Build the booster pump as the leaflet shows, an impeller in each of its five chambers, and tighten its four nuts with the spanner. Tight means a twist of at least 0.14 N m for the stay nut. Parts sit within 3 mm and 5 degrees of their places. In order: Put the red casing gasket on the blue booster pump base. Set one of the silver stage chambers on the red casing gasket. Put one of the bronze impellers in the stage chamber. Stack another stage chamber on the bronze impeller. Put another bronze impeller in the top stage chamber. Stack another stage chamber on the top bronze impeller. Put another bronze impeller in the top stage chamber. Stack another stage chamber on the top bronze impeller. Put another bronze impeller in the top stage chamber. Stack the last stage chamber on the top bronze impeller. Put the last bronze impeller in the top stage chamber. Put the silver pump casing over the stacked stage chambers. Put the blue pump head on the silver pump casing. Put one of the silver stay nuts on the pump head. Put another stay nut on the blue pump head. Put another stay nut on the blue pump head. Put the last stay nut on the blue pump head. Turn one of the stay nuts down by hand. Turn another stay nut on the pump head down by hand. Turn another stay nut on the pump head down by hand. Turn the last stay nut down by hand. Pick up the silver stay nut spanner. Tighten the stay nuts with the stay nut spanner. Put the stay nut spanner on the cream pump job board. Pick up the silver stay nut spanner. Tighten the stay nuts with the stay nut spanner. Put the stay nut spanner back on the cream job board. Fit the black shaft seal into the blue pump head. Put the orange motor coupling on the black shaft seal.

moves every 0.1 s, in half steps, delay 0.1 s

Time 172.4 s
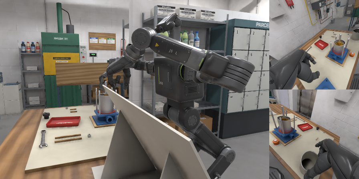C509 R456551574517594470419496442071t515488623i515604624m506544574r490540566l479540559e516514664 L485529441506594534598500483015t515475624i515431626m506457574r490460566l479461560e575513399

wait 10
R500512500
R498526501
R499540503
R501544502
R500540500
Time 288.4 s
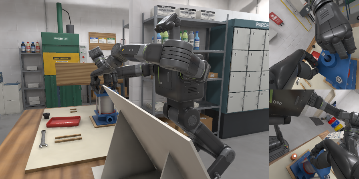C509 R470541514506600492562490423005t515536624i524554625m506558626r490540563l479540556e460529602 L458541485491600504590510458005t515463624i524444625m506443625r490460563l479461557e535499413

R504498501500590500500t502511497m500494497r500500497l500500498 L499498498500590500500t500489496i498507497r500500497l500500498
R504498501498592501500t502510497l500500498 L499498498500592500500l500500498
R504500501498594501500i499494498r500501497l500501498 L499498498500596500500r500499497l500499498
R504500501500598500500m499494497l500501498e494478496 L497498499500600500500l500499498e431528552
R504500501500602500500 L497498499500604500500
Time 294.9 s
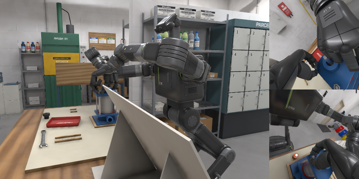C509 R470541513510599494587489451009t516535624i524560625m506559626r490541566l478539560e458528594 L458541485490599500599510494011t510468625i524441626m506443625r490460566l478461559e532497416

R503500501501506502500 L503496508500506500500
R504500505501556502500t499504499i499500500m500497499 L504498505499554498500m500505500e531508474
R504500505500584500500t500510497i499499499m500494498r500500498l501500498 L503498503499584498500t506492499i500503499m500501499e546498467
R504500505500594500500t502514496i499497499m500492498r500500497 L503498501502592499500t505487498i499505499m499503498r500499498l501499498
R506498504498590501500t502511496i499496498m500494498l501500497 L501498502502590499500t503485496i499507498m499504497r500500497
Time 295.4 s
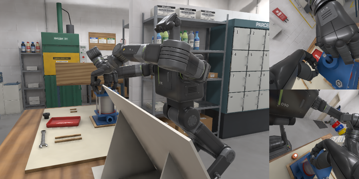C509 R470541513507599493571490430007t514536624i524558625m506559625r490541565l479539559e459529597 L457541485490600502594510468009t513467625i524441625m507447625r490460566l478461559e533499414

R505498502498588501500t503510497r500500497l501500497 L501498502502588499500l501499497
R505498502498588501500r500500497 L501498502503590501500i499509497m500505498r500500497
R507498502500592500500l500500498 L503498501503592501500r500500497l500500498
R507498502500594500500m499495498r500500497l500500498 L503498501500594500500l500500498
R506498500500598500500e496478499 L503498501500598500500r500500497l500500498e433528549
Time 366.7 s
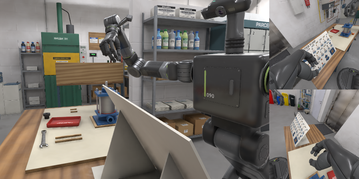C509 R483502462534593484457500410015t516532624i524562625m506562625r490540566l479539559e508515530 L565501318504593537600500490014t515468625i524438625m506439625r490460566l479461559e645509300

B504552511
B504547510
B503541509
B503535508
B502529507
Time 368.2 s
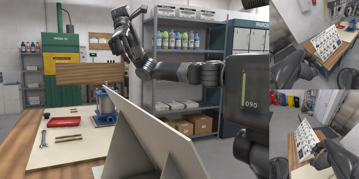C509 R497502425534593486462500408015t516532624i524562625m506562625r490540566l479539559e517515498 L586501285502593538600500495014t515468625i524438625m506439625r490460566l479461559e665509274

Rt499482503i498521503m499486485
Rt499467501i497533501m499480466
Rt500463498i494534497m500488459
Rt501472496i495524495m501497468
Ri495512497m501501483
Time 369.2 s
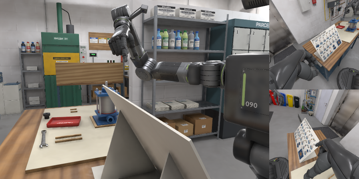C509 R497502425534593486462500408071t515488623i516605624m507544574r490540566l479539559e517515498 L586501285502593538600500495014t515468625i524438625m506439625r490460566l479461559e665509274

R448514510501508504500t500513501i500486498
R428528513500512506500i500487492
R414548514501516508500i500487485
R408562516503518509500t500501497i501489485
R410570515504522511500t500505493i501490490
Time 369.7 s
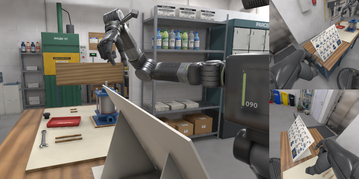C509 R483507427530594484455499411045t516503625i515583617m507544574r490540566l479539559e516516497 L586501285502593538600500495014t515468625i524438625m506439625r490460566l479461559e665509274

R412574514502524512500t500510486i501490496
R414580516503526514500t500511484i501490500
R416582515505526513500t500510487i500495500
R418582514507528514500t501510494i501496500
R419584512507528514500t501510498
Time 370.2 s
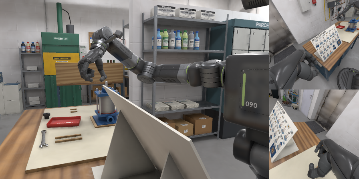C509 R461526430518597482439497421025t516516608i517568608m507544574r490540566l479539559e518520500 L586501285502593538600500495014t515468625i524438625m506439625r490460566l479461559e665509274

R419584512507528514500t500503500
R419584512507528513500t500500499i500497499m500500499r500500499l500500499
R417584512507528513500t500499500i499499500m500499500r499500500l500500501e492516488
R417584512507528513500t501504500r499500500
R415580511508526512500r500500501l500500501
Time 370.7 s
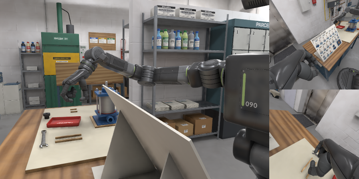C509 R441547434505599485423494437017t516523606i518565607m507544574r490540566l479539559e518524498 L586501285502593537600500495014t515468625i524438625m506439625r490460566l479461559e665509274

R415578511508524512500t501505500i500501500
R412576510508524510500t500501499i500498499r500500499l500500499
R411574512508522510500t500501500i500501500r500500499
R414562509507520508500i500498500
R420548509507516508500i500501500l501500500
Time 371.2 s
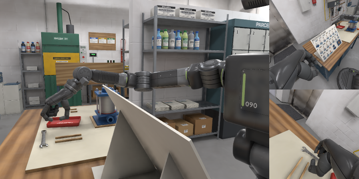C509 R419567437495600492412492453011t517527606i518565607m507543574r490540566l478539559e511531488 L586501285502593537600500495014t515468625i524438625m506439625r490460566l479461559e665509274

R439532507504512505500r500500501
R457520505i500501500
R480506503501504504500
R494498500
hold
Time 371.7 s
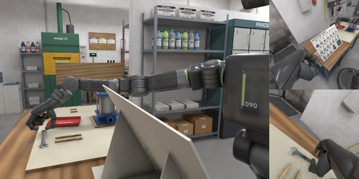C509 R405575439491600496409490460011t517528607i518566607m507543574r490540566l479539559e505533475 L585502285502593538600500495014t515468625i524438625m506439625r490460566l479461559e665509274

hold
hold
hold
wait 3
R503504501
R503516501
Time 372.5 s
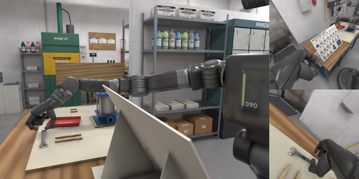C509 R405575439490599496409490461011t517528607i518566607m507543574r490540566l479539559e505533475 L585501285502593538600500495014t515468625i524438625m506439625r490460566l479461559e665509274

R505528502500498500500
R505534502
R503532503
R503526501
R502520499498500501500
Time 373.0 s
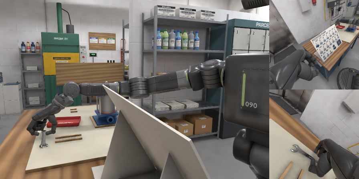C509 R406581439490599496409490460011t517528607i518566607m507543574r490540566l479539559e506536475 L585501285502593538600500495014t515468625i524438625m506439625r490460566l479461559e665509274

R502516499
R502512499
R502510499
hold
R500506500
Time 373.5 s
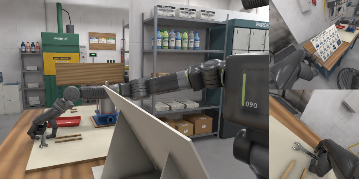C509 R406585439490599495409489460011t517528606i518566607m507543574r490540566l479539559e506538474 L586501285502593538600500495014t515468625i524438625m506439625r490460566l479461559e665509274

hold
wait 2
Rt501501501i500498500
Rt501504501i501495500
hold
Ri500495500
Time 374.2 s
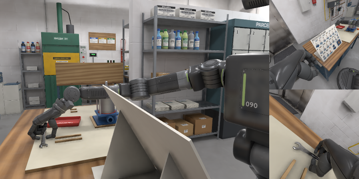C509 R406585439490599495409489460007t517531606i518563608m507543574r490540566l479539559e506538474 L586501285502593538600500495014t515468625i524438625m506439625r490460566l479461559e665509274

Rt500502501i500495501
Rt500502501
Rt500502501i501495500
Rt500499500i500498498r500500499
Rt501501499i501496497m500500498r500500497l500500498
Rt501502499m500500497
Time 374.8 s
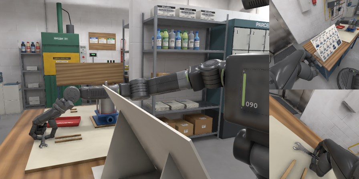C509 R406585439490599495409489460002t517533606i518557608m507543574r490540566l479539559e506538474 L586501285502593538600500495014t515468625i524438625m506439625r490460566l479461559e665509274

Rt501503499m500500497r500500497l500500497
Rm500500497r500500497
Rm500500497r500500497l501501498
Rm500500497r500500497l501501498
hold
Rm500500497r500501498l500500498
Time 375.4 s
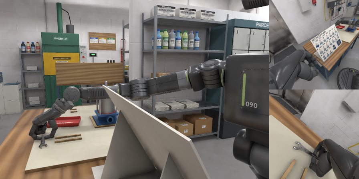C509 R406585439490599495409489460001t518534605i519558608m507543568r490540560l479540555e506538474 L586501285502593538600500495014t515468625i524438625m506439625r490460566l479461559e665509274

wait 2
R503498501m500501498r500501498l500501499
R503492501
R501486502
R500480500
R500476500
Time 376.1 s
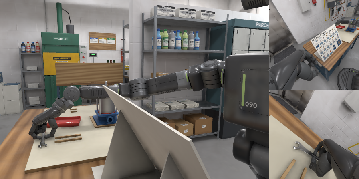C509 R406584439490599496409489460002t518534605i519558608m507544564r490542558l478541552e506537475 L585501285502593538600500495014t515468625i524438625m506439625r490460566l479461559e665509274

R502476499
R503474501
R503474501
R501474502
R503480501e495484504
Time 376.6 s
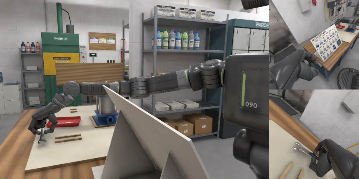C509 R406579439490599495409489460002t518534606i519558608m507544564r490542557l478541552e506536475 L585501285502593538600500495014t515468625i524438625m506439625r490460566l479461559e665509274

R503486501e497488503
hold
R502498499
hold
hold
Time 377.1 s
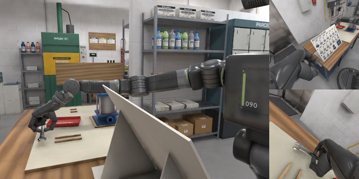C509 R406577439490599495409489460002t518534606i519558608m507544564r490542557l478541552e506534476 L585501285502593538600500495014t515468625i524438625m506439625r490460566l479461559e665509274

hold
R506494498
R511490496500498500500
R517484494
R523480492500496500500
R529474487500494500500
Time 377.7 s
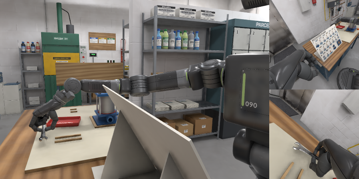C509 R408576438490599496409489459002t518534606i519558608m507544564r490542557l478541552e507534477 L585501285502593538600500495014t515468625i524438625m506439625r490460566l479461559e665509274

R536466483499492498500
R548450479499490498500
R556436474500486500500
R564422471500482500500
R569412467499478498500
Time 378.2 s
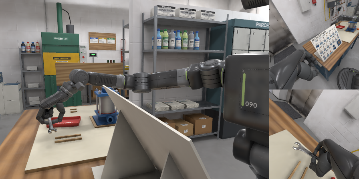C509 R418565433491599495413489451002t518534606i519558608m507544564r490542557l478541552e510531485 L585501285502593538600500495014t515468625i524438625m506439625r490460566l479461559e665509274

R573406466499476498500
R572404464500474500500
R573404466500472500500
R573404466499472498500
R573404466499472498500e499470503
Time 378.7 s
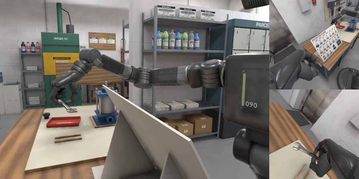C509 R435543425492599493425489434002t518534606i519558608m507544564r490542557l478541552e512525491 L586501285502593538600500495014t515468625i524438625m506439625r490460566l479461559e665509274

R574406463499472498500e494472496
R578408462499472498500
R580412461499472498500
R581416460500472500500
R585420457498474501500
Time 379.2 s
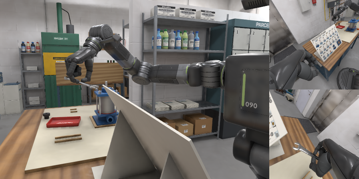C509 R456520415494599491444490418002t518534606i519558608m507544564r490542557l478541552e510518489 L586501285502593538600500495014t515468625i524438625m506439625r490460566l479461559e665509274

R590432455500476500500
R594440454499478498500
R591454457499480498500
R581468460499484498500
R563482469500490500500t499502499i501495498r499501500
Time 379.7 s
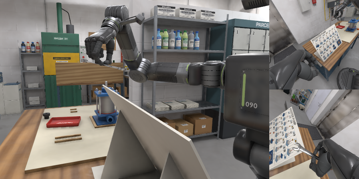C509 R475508405496599490458489410002t518534606i519558608m507544564r490542557l478541552e508515485 L586501285502593538600500495014t515468625i524438625m506439625r490460566l479461559e665509274

R544490480500494500500
R523496492499496498500
hold
hold
hold
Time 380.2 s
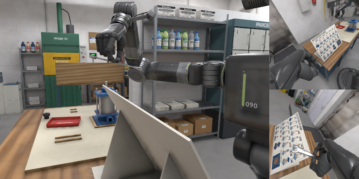C509 R483506401496599490462489408002t517534606i519557608m507544564r490542558l478541552e507514482 L586501285502593538600500495014t515468625i524438625m506439625r490460566l479461559e665509274

R500498500
hold
B500496499
B499489497
B498480495
B497472493
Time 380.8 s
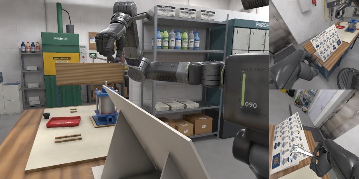C509 R482506403496599491462490408002t517534606i519557608m507544564r490542558l478541553e505514487 L584502287502592538600500495014t515468625i524438625m506439625r490460566l479461559e662509277

B496465492
B495458490
B494452488
B494447487
B493442486
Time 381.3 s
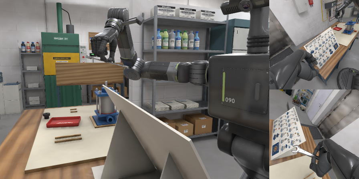C509 R474506426496599490459490410002t517534606i519557608m507544564r490542558l478541553e501514506 L572501306503593538600500492014t515468625i524438625m506439625r490460566l479461559e651509292

B493438485
B492434484
B492432483
B492432483
B492431483
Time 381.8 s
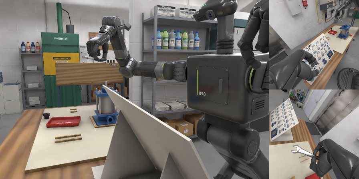C509 R461506465496599490454490412002t517534606i519557608m507544564r490542558l478541553e492514543 L552501339505593537599500486014t515468625i524438625m506439625r490460566l479461559e630509321

B492432484
B492434484
B493438485
B493442485
B493446486
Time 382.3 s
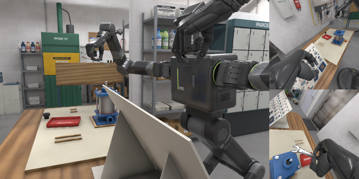C509 R450506507495599490448489415002t517534606i519557608m507544564r490542558l478541553e486514583 L533501377508593537598500480014t515468625i524438625m506439625r490460566l479461559e610509353

B494451488
Ri500497499 B496457490
B496464491
B497471493
B498479495
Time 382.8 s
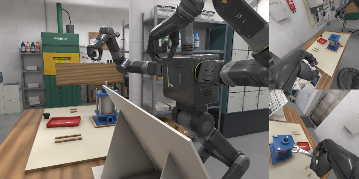C509 R443506538495599490445489417002t517534606i519557608m507544564r490542558l478541553e483514612 L521501403509593536597500476014t515468625i524438625m506439625r490460566l479461559e597509376

B499487497
hold
hold
hold
R502492499 B500500500
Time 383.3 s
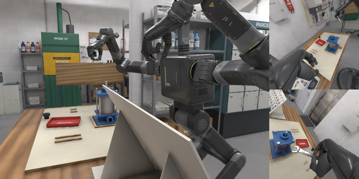C509 R442506545495599491444489418002t517534606i518557608m507544564r490542558l478541553e482514619 L518501410510593536597500475014t515468625i524438625m506439625r490460566l479461559e594509382

R501486502
R498484501
R495490498499502498500
R493514492499504496500
R491544486499506496500
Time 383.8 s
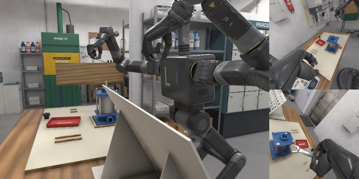C509 R442504544495599491443490418002t517534606i518557608m507544564r490542558l478541553e481513617 L518501410510593536597500475014t515468625i524438625m506439625r490460566l479461559e594509382

R487572481498508494500t501503498
R483586481497510491500
R483594481496512489500
R485596482496514489500
R485596482496514489500
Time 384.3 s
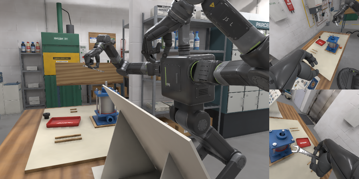C509 R438521539501599489437492423002t517534606i518557608m507544564r490542558l478541553e483520619 L518501409510593536597500475014t515468625i524438625m506439625r490460566l479461559e594509382

R485596482496514489500
R485598482495514487500
R486598484493516487500e511528507
R486596484494516489500
R486596486494514489500
